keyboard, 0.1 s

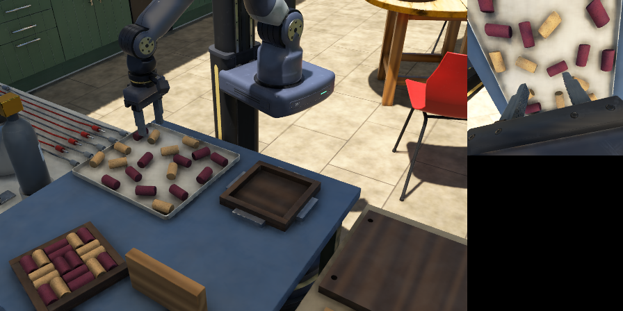R -234 577 1009, 0 100 0, -51 0 -86, 58. Base. Camera 692, -2 56 83, 100 3 0

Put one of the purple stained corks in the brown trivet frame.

> a9 f17 s5 q2
